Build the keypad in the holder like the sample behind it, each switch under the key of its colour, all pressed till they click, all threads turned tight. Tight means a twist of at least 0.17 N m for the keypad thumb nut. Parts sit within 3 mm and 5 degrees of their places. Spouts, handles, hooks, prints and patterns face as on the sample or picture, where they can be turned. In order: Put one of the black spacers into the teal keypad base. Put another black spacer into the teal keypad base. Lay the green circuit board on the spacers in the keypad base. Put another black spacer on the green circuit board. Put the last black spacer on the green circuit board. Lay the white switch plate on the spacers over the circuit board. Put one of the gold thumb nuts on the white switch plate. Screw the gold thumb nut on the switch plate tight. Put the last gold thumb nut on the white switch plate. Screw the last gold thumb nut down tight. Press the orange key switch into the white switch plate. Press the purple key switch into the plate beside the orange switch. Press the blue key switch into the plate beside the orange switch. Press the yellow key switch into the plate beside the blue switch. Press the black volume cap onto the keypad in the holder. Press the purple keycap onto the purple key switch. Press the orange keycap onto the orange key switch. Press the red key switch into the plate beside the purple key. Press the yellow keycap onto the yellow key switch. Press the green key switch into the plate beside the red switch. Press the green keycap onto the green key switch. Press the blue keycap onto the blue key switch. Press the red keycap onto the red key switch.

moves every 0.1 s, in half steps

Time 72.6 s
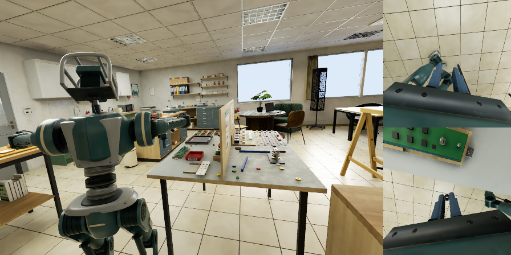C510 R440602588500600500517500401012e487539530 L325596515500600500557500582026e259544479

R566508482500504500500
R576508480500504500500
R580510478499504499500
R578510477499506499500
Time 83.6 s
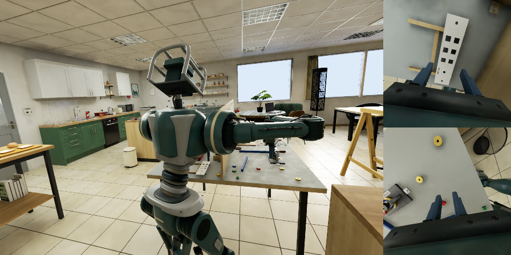C510 R612595485500600499441499419026e612536410 L513605513500600500596500472066e455553562

L494538489
L495524493
hold
L500500500
hold
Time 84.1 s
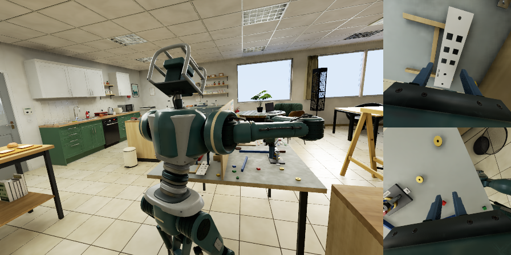C510 R612595485500600499441500419026e612536410 L512609512500600500596500472066e455556562

hold
hold
L501520501500502500500
L503538503
L501546501
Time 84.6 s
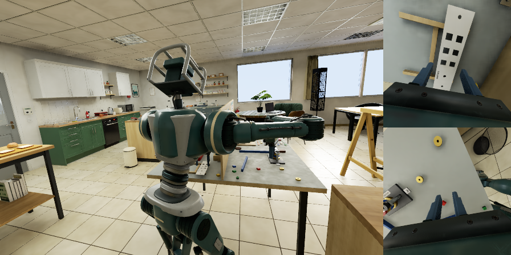C510 R612595485500600500441500419026e612536410 L512613512500600499596500471066e454558561

L500538500
L500524500
hold
hold
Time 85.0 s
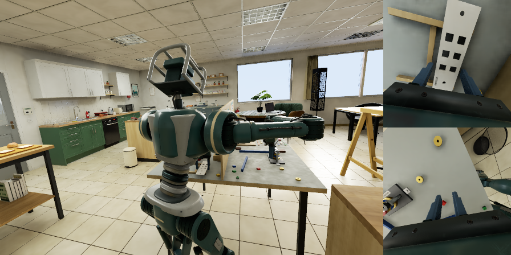C510 R612595485500600499441500419026e612536410 L512618512500600499596500471066e454561560

hold
R500500500500500500512 L500500500500500500460
L500500500500500500460
L500500500500500500460
L500500500500500500460
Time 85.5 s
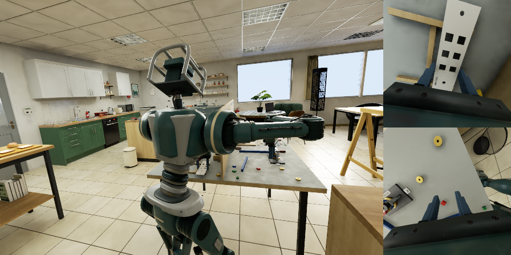C510 R612595485500600499441500419038e612536410 L512618512500600499596500471054e454561560

L500500500500500500490
L500500500500500500490
R510506507 L500484500500500500490
R526516516 L500456503
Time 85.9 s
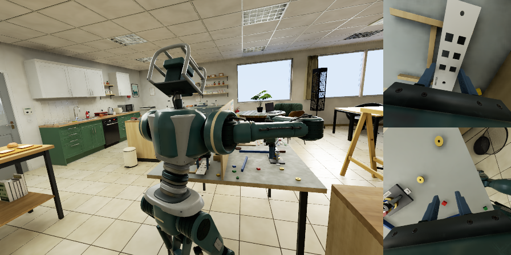C510 R614596486500600500441500419038e612536411 L512616512500600499596500471053e454560561

R545526528 L494440524
R563534538 L481438556
R570540542 L472452583
R571546544 L466472602
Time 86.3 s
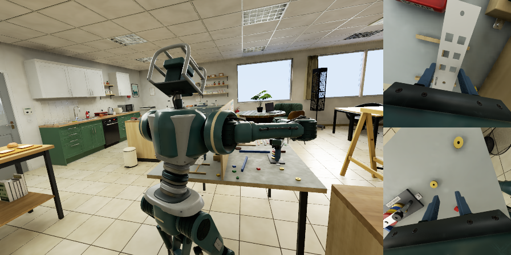C510 R625602492499600499441499419038e612539419 L509606522500600499596500471053e445552563

R557550536501500499500 L464488608
R538552524 L462492609
R520540510 L464492608
R509520502 L462492609
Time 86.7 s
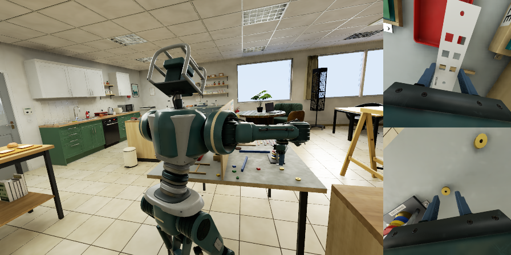C510 R634612498500600499441499419038e611543427 L501603548500600499596500471053e428548562

L462492609
R500500500 L462492609
L462492609
L462492609
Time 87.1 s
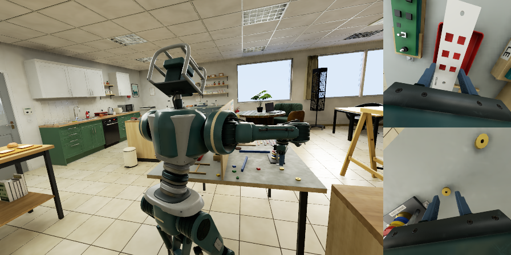C510 R634613498500600500441500419038e611544427 L494602571500600499596500471053e419545560

L464492608
L464492608
L467492598
L472494580
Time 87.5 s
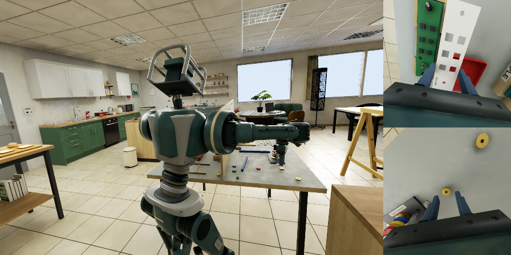C510 R634613498500600500441500419038e611544427 L487600592500600499596499471053e418544560

L483496555
L493498526
L500498506
hold
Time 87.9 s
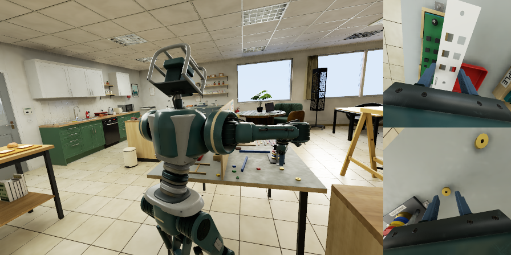C510 R634613498500600500441500419038e611544427 L485600597500600500596500471053e419544560

hold
hold
L479508499
L457514499
L442520498
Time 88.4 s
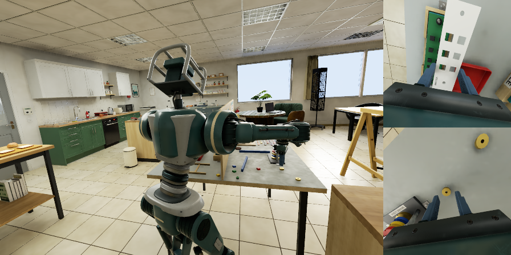C510 R634613498500600500441500419038e611544427 L481601597500600500596500471053e416544559

L442524498
L455526499
L473526500
L490516499
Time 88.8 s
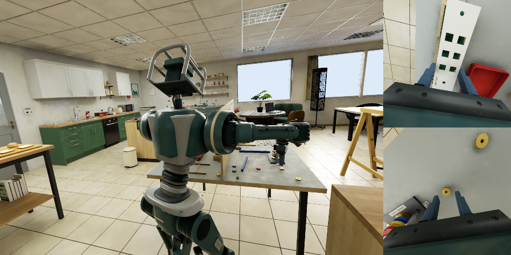C510 R634613498500600500441500419038e611544427 L472606597500600500596500471053e409544556

hold
L500500500
hold
L500502500
L500506500
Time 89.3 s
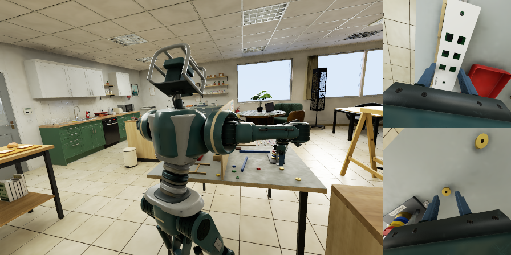C510 R634613498500600500441500419038e611544427 L472607597500600500596500471053e409545555

L500510500
L500512500e500498500
L501512501e500496500
L501510501501500499500
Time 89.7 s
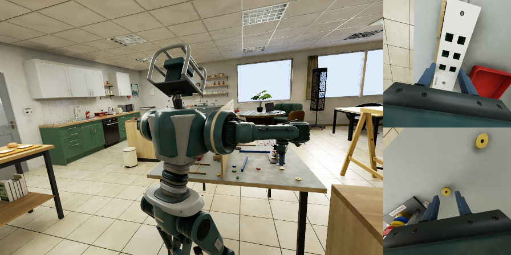C510 R634613498500600500441500419038e611543427 L472610597500600500596500471053e409544556

L500510500
L500510500
L500512500
L500512500
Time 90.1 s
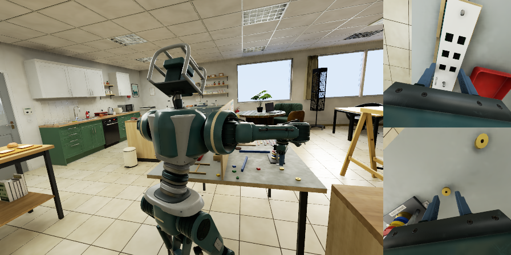C510 R634613498500600500441500419038e611544427 L472612597501600500596499471053e409545556

L500508500
L500504500
hold
hold
R500520503
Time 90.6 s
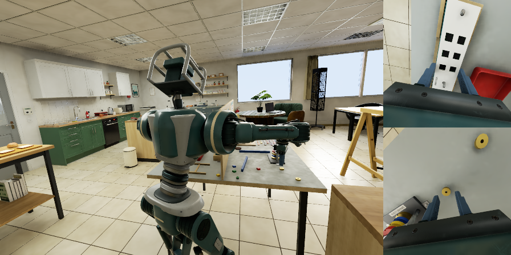C510 R634613498500600500441500419038e611543427 L472612597501600500596499471053e409545556

R502540504
R503546503
R501538501
R500524500
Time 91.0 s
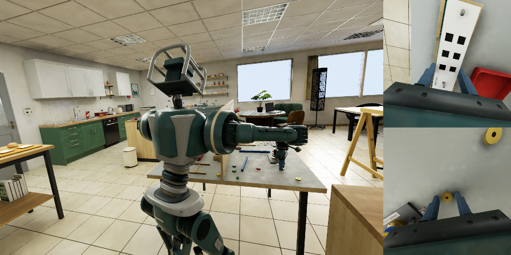C510 R634621498500600499441500419038e611547429 L472612597501600500596499471053e409545556

hold
R501500501
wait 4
L500500500
hold
hold
hold
R500500500500500500462 L500500500500500500511
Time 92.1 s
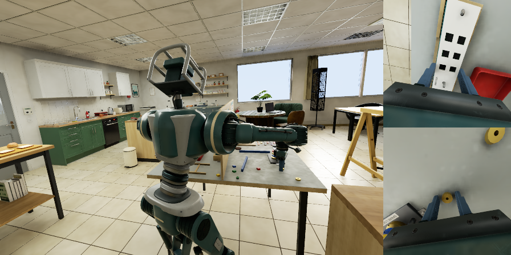C510 R634622498500600500441500419038e611548429 L472612597501600500596499471053e409545556

hold
hold
hold
hold
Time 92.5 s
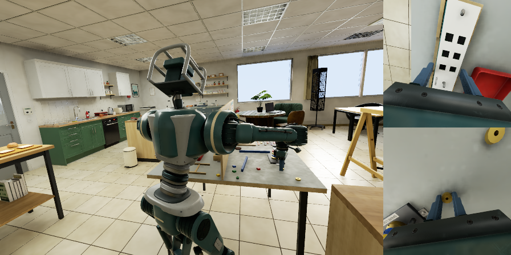C510 R634622498500600500441500419024e611548429 L472612597501600500596499471064e409545556

hold
hold
R500482500500494500500 L500492500
R497460500500488500500 L500480500
R493446505500478500500 L500466500
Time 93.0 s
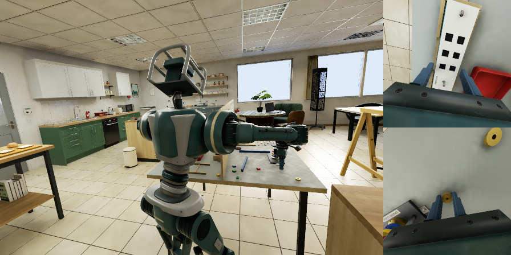C510 R634619498500600500444500417024e611546429 L472611597501600500596499471064e409545556

R489446509500468500500 L500458500
R481450518500462500500 L500456500
R474458525500462500500 L500462500
R465470533500462500500 L500478500
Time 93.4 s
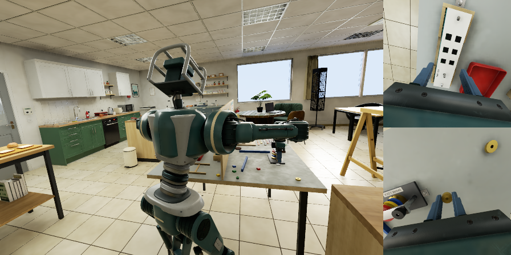C510 R631609501500600500464500407024e611542430 L472603597501600500596499471064e408543555

R460478534499464501500 L500492500
R458486537499464501500
R459488539500462500500
R458490537500462500500
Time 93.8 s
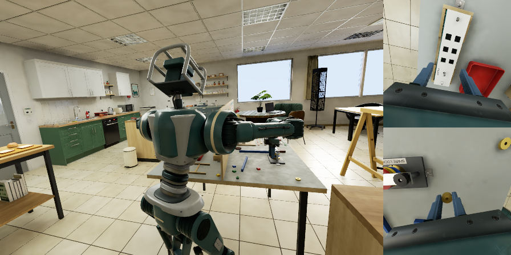C510 R622604509500600499494499400024e610541436 L472601597501600500596499471064e408542555

R458490537500464500500
R458492537500464500500
R461492537500464500500
R474496525500476500500
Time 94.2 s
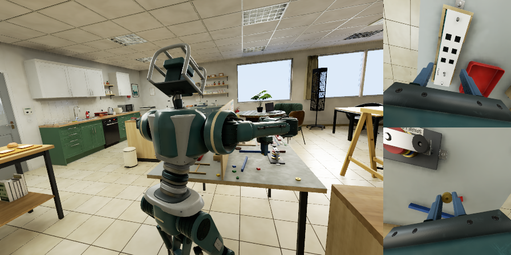C510 R613602517500600499520499402024e608540443 L472601597501600500596499471064e408542555

R489498512
R500500500
R500500500501500501500
R500500500
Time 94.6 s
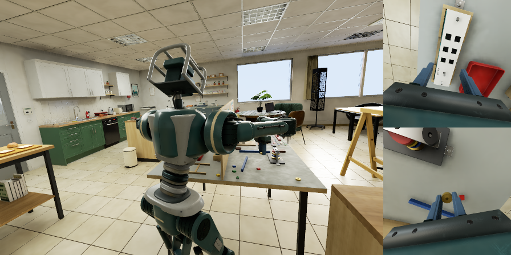C510 R612602519500600500524500403024e607540444 L472601597501600500596499471064e408542555

hold
hold
B496500500
B488500500
B477499500
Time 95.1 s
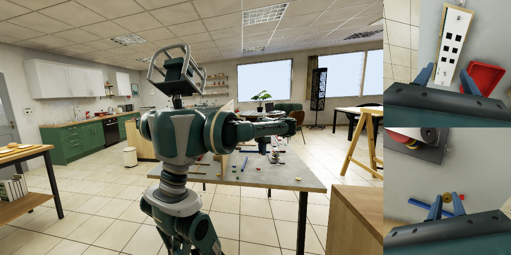C510 R611602517499600500524500403024e606540443 L471601596501600500596499471064e407542554

B466499500
B456499500
B448499500
B441498500
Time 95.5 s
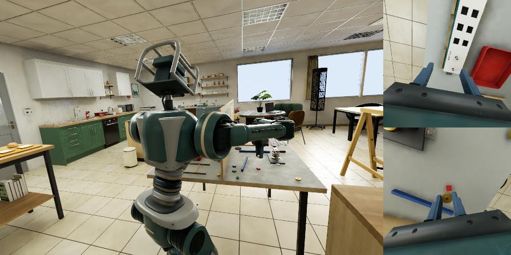C510 R601602504499600500524500403024e596540429 L461601582501600500596499471064e397542540

L499498499 B436498500
B432498500
B430499500
B429499499
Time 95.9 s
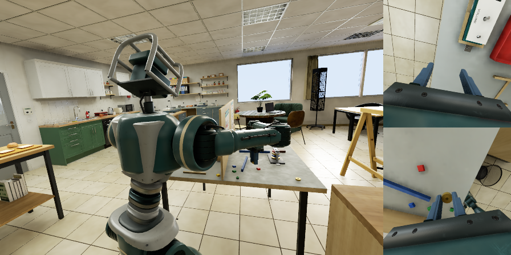C510 R584602481500600500524500403024e579540407 L444601560501600500596499471064e380542518

B430498499
B432498500
B438498500
B444499500
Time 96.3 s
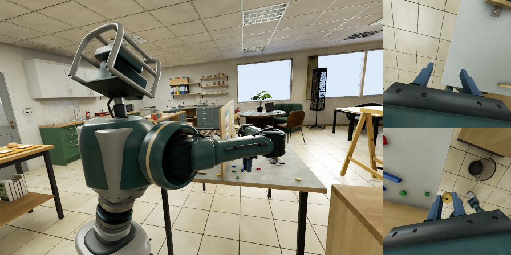C510 R567602458500600500524500403024e562540384 L427601537501600500596499471064e364542495

B451499500
B459499500
R500500500 B469499500
B479499500
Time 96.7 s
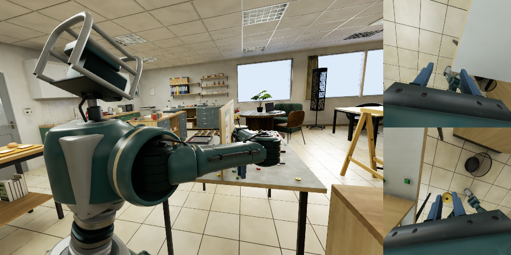C510 R556602444500600500524500403024e552540369 L416601522501600500596499471064e353542481

B489500500
B491500507
B482501522
B466500541
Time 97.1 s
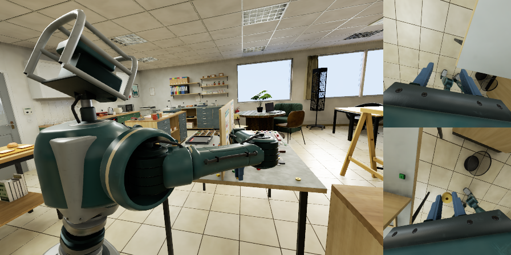C510 R552603443499600500526500404024e548540368 L410601519500600500596500473064e347542475

B452500555
B447500561
B449500559
B458500549
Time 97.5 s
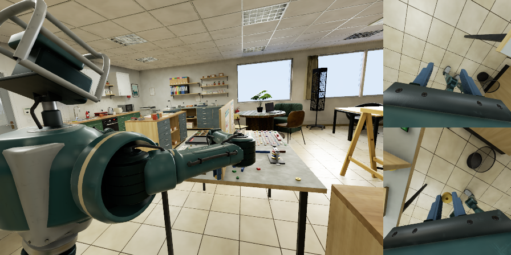C510 R524602446500600500542500409024e534540372 L372601497501600500599499489064e318542444

R503502500500500500500 B472501533
B490501515
B507501512
B522504522
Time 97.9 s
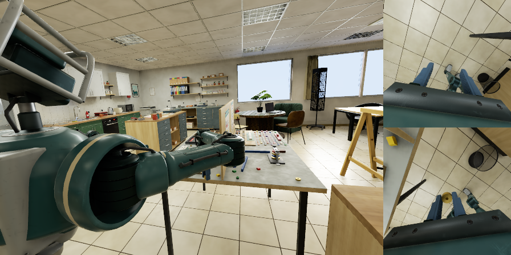C510 R514602448500600500548500412024e529540375 L358601488501600501600499496064e308542432

R499502504 B534507539
B544511554
B552513566
B557515571
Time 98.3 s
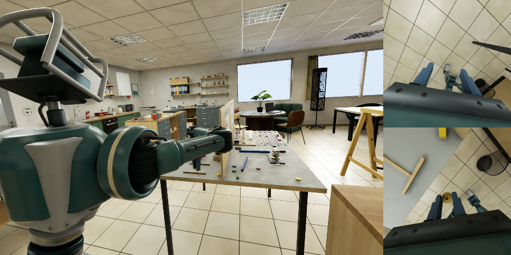C510 R500602480500600500561500420024e525540410 L340601497501600500599499511064e298542434

B558515572
B556515570
B550513563
B542511552
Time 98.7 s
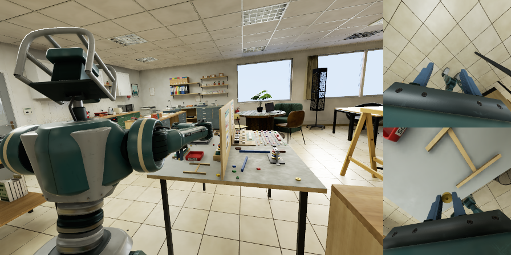C510 R473602520500600499575500434024e512540456 L313601504501600500595499531064e285542434

B530507537
B517504523
B507500508
B511494504
